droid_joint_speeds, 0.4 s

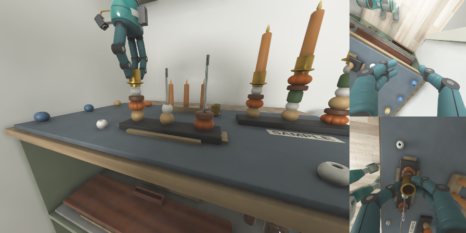R joints 135 28 -80 72 -72 94 -93, 508 78 159, -1 -1 -100, 97 -23 -1, 21, tips 0 -20 145, 12 15 146, -12 21 146. L joints 150 104 -101 119 -66 97 140, 405 341 187, 0 0 -100, -9 100 0, 42, tips 0 30 146, 12 -29 146, -12 -29 147. Torso joints 362. Base. Head -4 16. Camera 185 -6 131, 96 -7 -27, -7 -100 0

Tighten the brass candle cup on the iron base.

[0.12, 0.00, -0.21, -0.03, 0.16, -0.12, 1.87, 0.97, 0.000, 0.022, -0.010, 0.000, -0.021, -0.008, 0.000, -0.022, -0.007, 0.00, 0.00, 0.00, 0.00, 0.00, 0.00, 0.00, 0.66, 0.000, 0.000, 0.000, 0.000, 0.000, 0.000, 0.000, 0.000, 0.000, -0.001, 0.000, 0.000, 0.000, 0.00, 0.00]
